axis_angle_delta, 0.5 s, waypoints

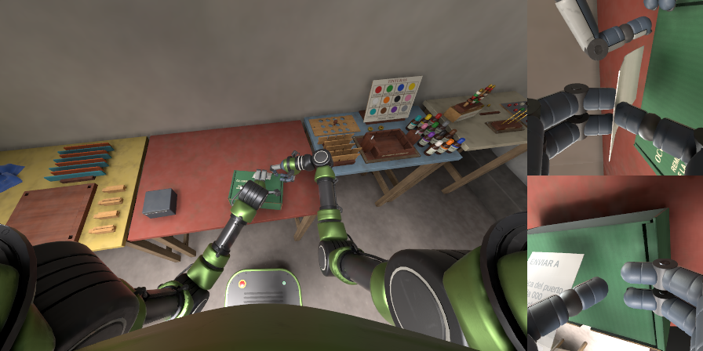R 564 -79 115, 10 43 -90, -19 -88 -44, 10, tips 0 -14 130, 12 13 131, -12 14 131. L 531 -5 176, 89 -15 -44, -44 6 -90, 0, tips 0 6 128, 12 -6 130, -12 -5 130. Base. Camera 102 -2 881, 52 -1 -85, -2 -100 0

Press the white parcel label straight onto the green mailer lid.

right position: 0.2 2.3 0.1; rotation: -0.76 -0.57 -0.32 0.7; gripper: 1.0; thumb: 0.0 0.0 0.0; index: 0.0 0.0 0.0; middle: 0.0 0.0 0.0
left position: -0.6 0.0 -4.0; rotation: 0.14 0.99 0.05 7.1; gripper: 0.0; thumb: 0.0 -0.8 -0.4; index: 0.0 0.8 -0.5; middle: 0.0 0.9 -0.6
base: 0.0 0.0 0.0
